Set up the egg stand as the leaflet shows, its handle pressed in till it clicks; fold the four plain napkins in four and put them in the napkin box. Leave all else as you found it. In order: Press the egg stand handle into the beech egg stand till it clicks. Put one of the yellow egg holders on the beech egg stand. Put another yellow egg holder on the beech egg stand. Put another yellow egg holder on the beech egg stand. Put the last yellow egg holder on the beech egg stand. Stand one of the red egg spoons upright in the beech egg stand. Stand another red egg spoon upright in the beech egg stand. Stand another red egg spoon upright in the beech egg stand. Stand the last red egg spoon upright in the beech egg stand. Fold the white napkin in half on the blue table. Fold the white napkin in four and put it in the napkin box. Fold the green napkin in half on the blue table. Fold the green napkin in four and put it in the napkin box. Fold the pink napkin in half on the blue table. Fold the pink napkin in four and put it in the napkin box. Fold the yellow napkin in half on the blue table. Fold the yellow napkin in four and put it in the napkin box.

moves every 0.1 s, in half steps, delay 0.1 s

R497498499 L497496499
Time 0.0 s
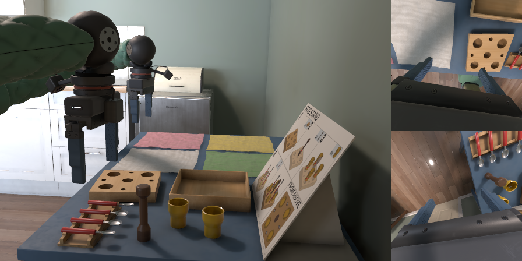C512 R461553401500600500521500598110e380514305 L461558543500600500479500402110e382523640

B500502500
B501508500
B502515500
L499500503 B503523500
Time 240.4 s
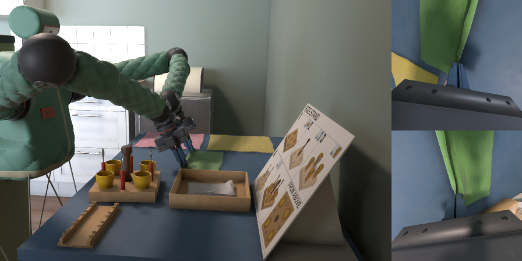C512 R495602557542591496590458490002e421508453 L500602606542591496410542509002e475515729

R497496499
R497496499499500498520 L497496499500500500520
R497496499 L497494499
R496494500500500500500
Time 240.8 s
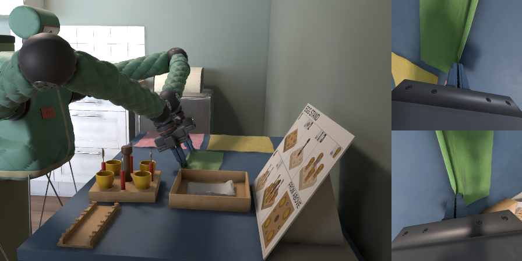C512 R495602557543590496590457491020e421508453 L500602606542591496410542509016e475515729

L496494502
hold
hold
L499498498
hold
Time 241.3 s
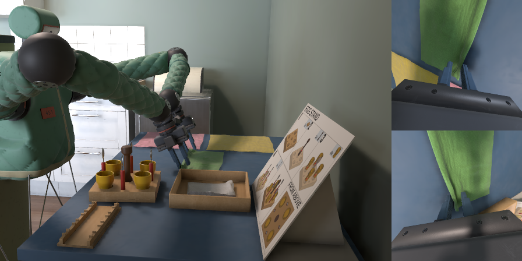C512 R495602557542590496590457491022e420507453 L500601606542591496410542509022e475514729

hold
hold
R494494501 L494494501
R489490501500500500503 L488490502500500500503
R480482502 L479482503
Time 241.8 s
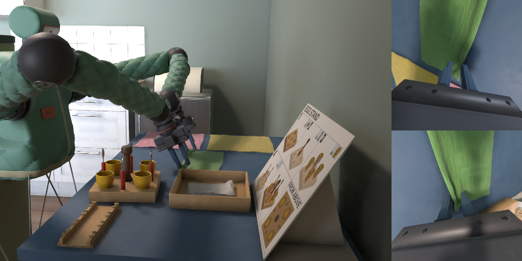C512 R494601557542590496590457491022e420507453 L499601606542591496410542509022e475514729

R474476503500500500505 L471476502502500499505
R472466504e489484497 L471464502
R478458501500500500503e487480498 L478454501500500500504
R484452500501502502500e487482498 L485452501498496501500
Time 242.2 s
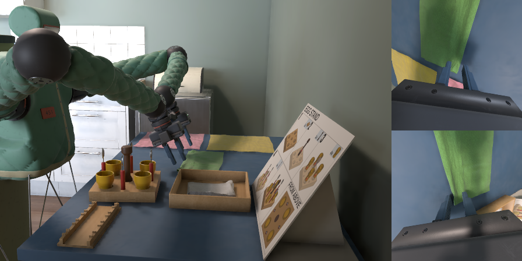C512 R490596557543590496590457491030e417503452 L494595607542591496410542509031e473511730

R490454499502506504505e489484497 L487454501497492504504
R500462491506512506500e492492498 L492462498494486506500
R507468484508520511504 L495470496491478509505
R510472481509524513500 L498474496490472510500
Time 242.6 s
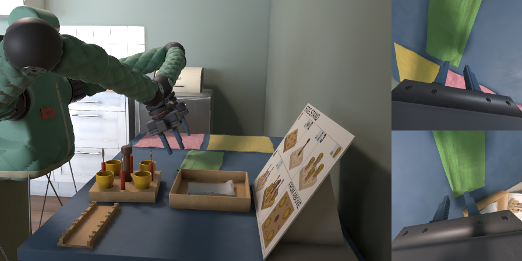C512 R488587556539592496591461483039e413500450 L492587607539592496408539500040e472507731

R512476480509524513504 L499476498490472510503e501496493
R511478483509524513500 L498478496491474509500
R507478484508520511500 L496480497493478508500
R506484490507514508500 L499486498494484506500
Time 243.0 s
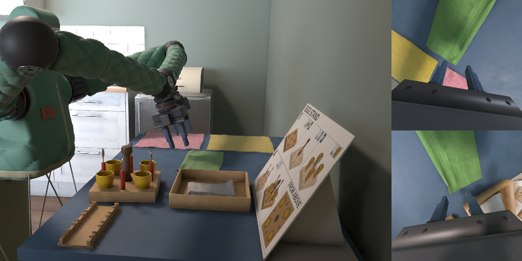C512 R491582552528596497589473464043e412500449 L492582606532595498408531478043e471506731

R503490494505508504500 L499490498495490503500
R501494497501504502500 L497494499498496501500
R499496498
hold
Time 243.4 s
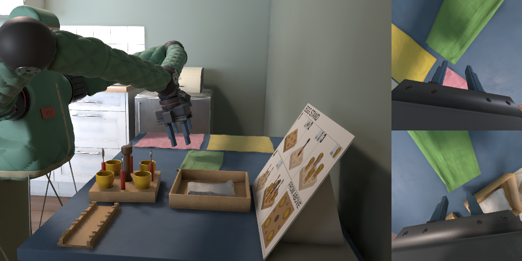C512 R492581551526597497588476459043e412500449 L492581606531595497408529473043e471506731

hold
hold
hold
L498498501
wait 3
R501498502500504500500 L497498499498496501500
R506498503501508502503 L498498496498492501503
R513498507503514505500 L497498495496486502500
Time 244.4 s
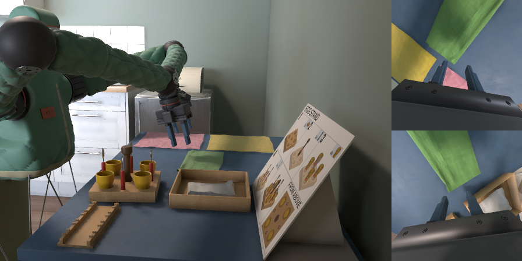C512 R493581551525597497587476458043e413500450 L492581606531595497409529471043e472506731

R517498511504522507500e530498525 L495498491495480503500
R523498513504528507500 L495496487493474504500
R527498515503530510500 L494496485493470504500
R528498514503532510500 L494498485493470504500
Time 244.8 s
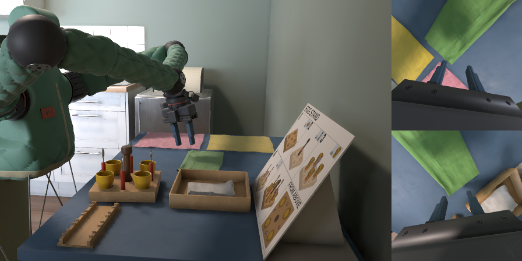C512 R497581553520598495580481443046e418498455 L492581604529596498414525455046e473506728

R528498514505532509500 L495500487491470505500e510504481
R527498515505532509500 L494498485491470505500
R527498515505532509503 L492496486493470504503
R527496517505534509500e536502537 L491498484493470504500
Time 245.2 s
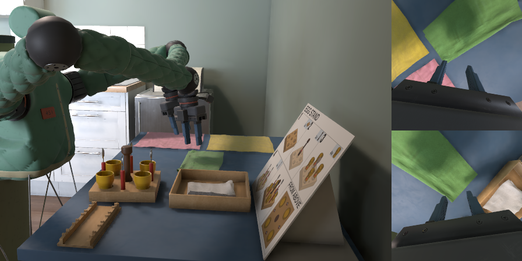C512 R504581557511599495565489425046e425499461 L491581600526597499426519436046e475506725

R527498515503534510500 L494500485491470505500
R527498517503532510500 L494498485491470505500
R529498516505532509500 L496498484491468505500
R527498515505532509500 L498498480493470504500
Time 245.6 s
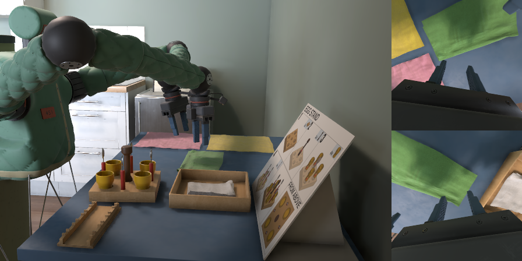C512 R511582561501600497542496409049e431499468 L490582597522597498444511418049e476506722

R527498515505532509500 L501502477493470504500e513504474
R525500521503532510500 L504506475494470506500
R522502527502532508500 L510508472494470506500
R518508538500532509500 L516510466494470506500
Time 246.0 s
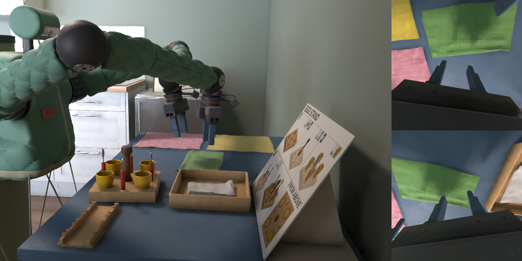C512 R516582564494600499522501403049e436500474 L491583592519598499461506408049e479507716

R513514545500532509500 L518512463494470506500
R510520552499530507500 L519518464496472505500
R507524553498530505500e540514556 L518524467496474505500
R503536544498522505500 L513536474497482504500e518524467
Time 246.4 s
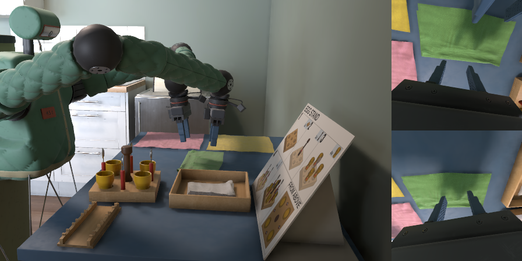C512 R520586574488599501499501400049e443501484 L496587585515599499482502402049e483510709

R502548529499514503500 L507546484496488502500e516528475
R498554513 L502550492
R496552502500502500500 L498550496
R497538499 L497536499
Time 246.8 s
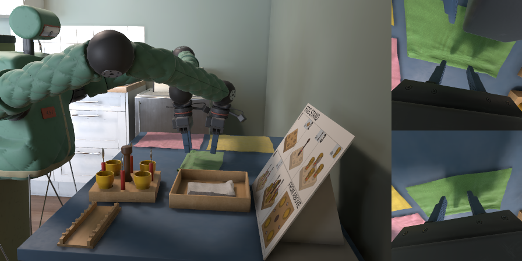C512 R520598580486599501490500401049e447506488 L497599582514599498490500401049e485515706

R497522499 L497518499
R497506499 L497506499
L497500499
hold
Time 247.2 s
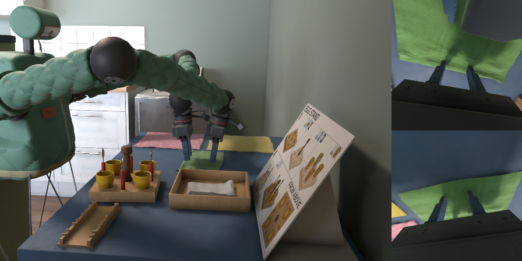C512 R520602580486599502490500401049e448508488 L497602582514599498490499401049e486516705

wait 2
R497500499 L499498498
R497502499 L499502498
R497504499 L497504499
R497504499 L497504499
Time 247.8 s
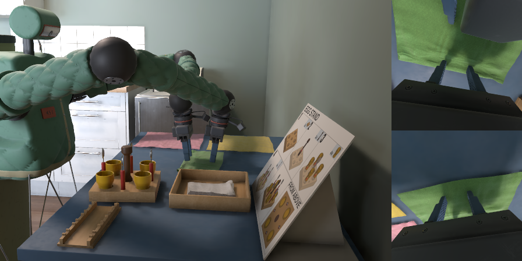C512 R520602580486599502490500401049e448508488 L497602582514599498490499401049e486517705

R497504499 L500502500
R497504499 L500504500
R497504499 L499504498
R496504500 L499504498
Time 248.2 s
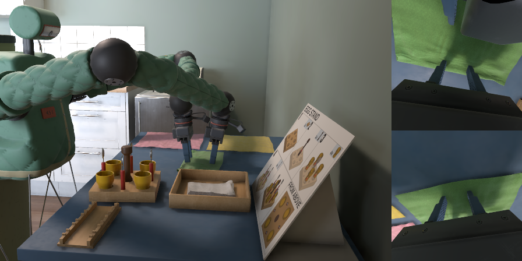C512 R520604580486599502490500401049e448509488 L498604582514599498490499401049e486518705

R496506500 L499504498
R497506499 L497504499
R497508499
L500506500
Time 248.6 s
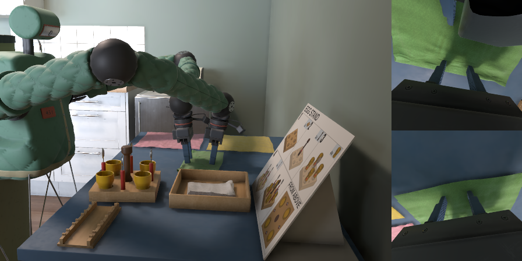C512 R520604580486599501490500401049e448509488 L498604582514599498490500401049e486518705

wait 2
R497506499500500500490 L497504499500500500490
R497506499500500500490 L497504499500500500490
R496506497501500502490 L497504499500500500490
R496504497
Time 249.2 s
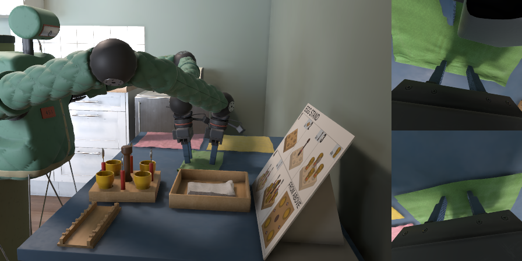C512 R520604580487599501490500401039e448509488 L498604582514599498490500401039e486518705

R497504499500500500503 L498504501500500500503
hold
R497504499500500500493 L497504499500500500490
L497504499500500500490
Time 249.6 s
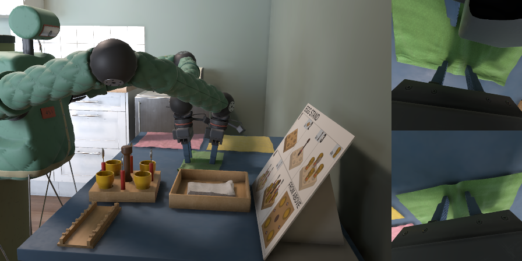C512 R520604580487599502490500401039e448509488 L498604582514599498490500401042e486518705

L497504499500500500490
hold
hold
hold
hold
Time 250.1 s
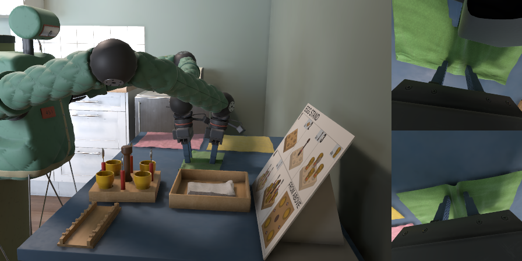C512 R520604580487599502490500401032e448509488 L498604582514599498490500401039e486518705

hold
R497504499500500500490 L498504501500500500490
R497506499500500500490 L498504501500500500490
R497504499500500500490 L497504499500500500490
hold
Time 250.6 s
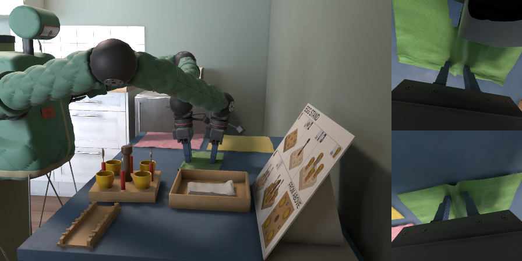C512 R520604580487599501490500401023e448509488 L498604582514599498489500401023e486518705

hold
R496506497
R496506497501500502490 L497504499500500500490
R497504499501500502490 L497504499500500500490
R497504499 L497504499500500500503
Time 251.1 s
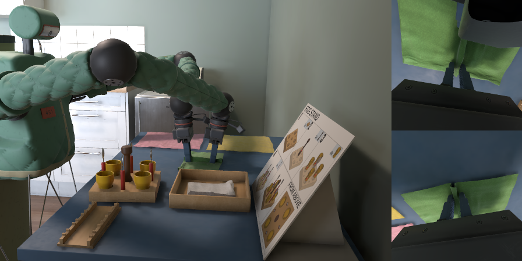C512 R520604580486599502490500401014e448510488 L498604582514599498489500401013e486518705

hold
R497506499500500500493 L498504501500500500494
R497504499500500500493 L498506501500500500492
R497504499500500500493 L497504499500500500492
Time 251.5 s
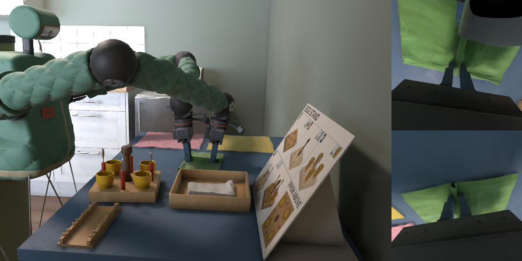C512 R520604580486599502490500401013e448510488 L498604582514599498489499401016e486519705

L497504499502500499493
L497504499502500499495
R497506499
hold
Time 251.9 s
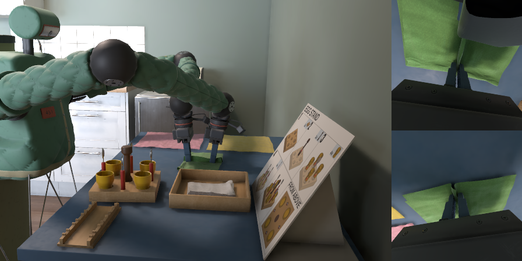C512 R520604580486599502490500401009e448510488 L498604582514599499489500401003e486518705

R497504499
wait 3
R497502499
L497502499
R497500499 L496500500
R497494499 L496496500
R497488499 L497490499
R497478499 L497478499
R497466499 L496466500
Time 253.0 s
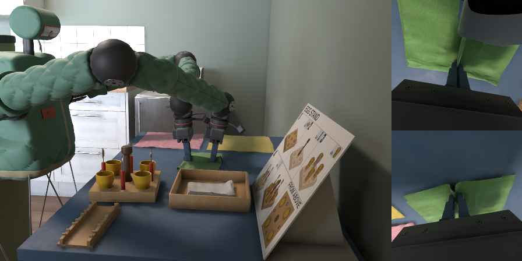C512 R520602580486599502490500401008e448509488 L498603582514599499489500401003e486518705

R497456499 L496456500500498500500
R499452498 L496452500
R499452498 L497452499
R499454498 L499454498e496484497
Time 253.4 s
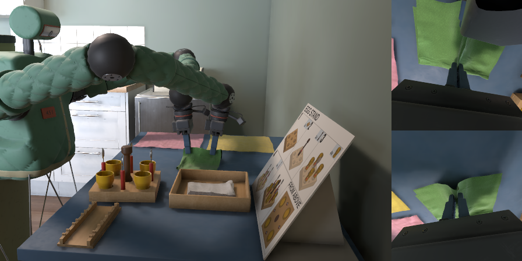C512 R520594580486599502490500401008e446504487 L497594582514599499490500400003e485514706

R501452497 L499452498e496482500
R502450499 L499450498500500500500e496484500
R502452499 L501452497e497488499
R504454498 L504454498e498490496
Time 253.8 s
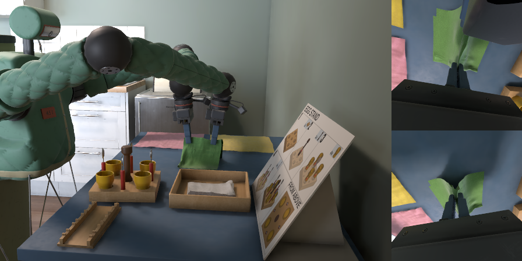C512 R520583580486599502490500401008e444500487 L498583582514599498490500400003e483508707

R507452496 L504454498e498490496
R507454496 L505454497500500500500e498490496
R507454496 L509452495
R511456494 L510454492
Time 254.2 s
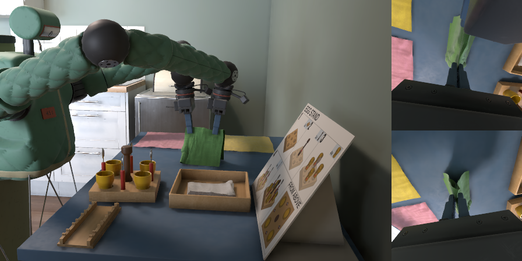C512 R522575579486599502490500401008e443496488 L499575582513599498490500400003e481504707

R517458489 L513460491
R519462485 L517462486
R518464483 L518466483
R515472485 L515470485
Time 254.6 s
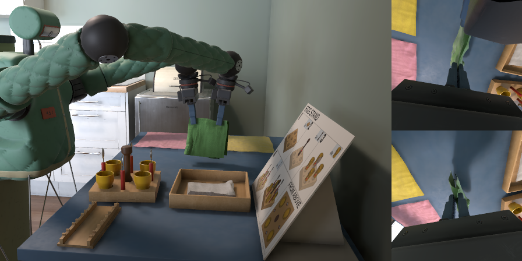C512 R526567577486599502490500401008e443494489 L503567579513599498490500400003e481502705

R510480490e507500512 L510478490
R505486493e509502513 L506486494
R503490496e510510510 L501492497
R499496498
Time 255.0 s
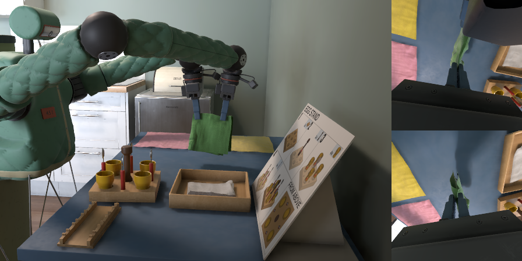C512 R528563575486599502490500401008e442493489 L506563578513599498490500400003e481501703

hold
hold
hold
hold
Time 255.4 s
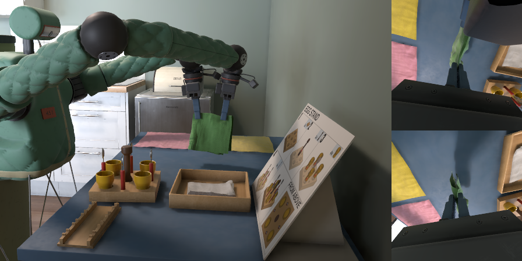C512 R528563575486599502490500401008e442493489 L506563578513599498490500400003e481501703

hold
R499498494 L497498495
R499500489 L499500489
R501502481 L498502480e510506476
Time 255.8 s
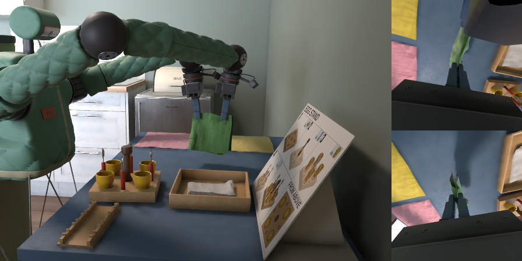C512 R528563574486599502490500401008e442493488 L506563577513599498490500400003e482501702

R501504472 L501504472e510506469
R501506465 L501504465497500499500e512508464
R502508462 L500508463
R502506462 L502508462
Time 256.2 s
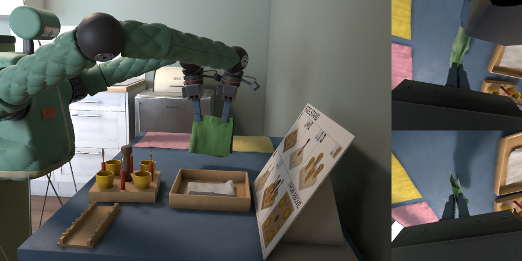C512 R529565568486599502490500401008e440494485 L506565571514599497490499400003e483500696

R501508461 L501508461
R501508461 L500506459
R501508461 L501508461
R503506460 L502508462497498499500
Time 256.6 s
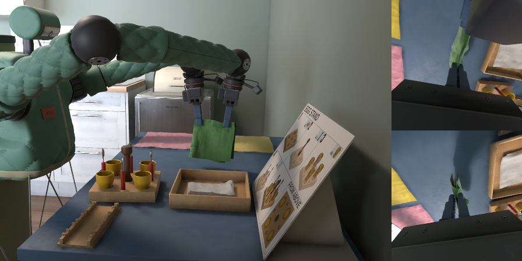C512 R530567560486599502490501401008e438497480 L507567562514599497490499400003e485502688

R504506461502498499500 L502506462
R502506462 L502506462e510512456
R502506462 L502506462499500498500e508510457
R502508462 L499506462e508514457
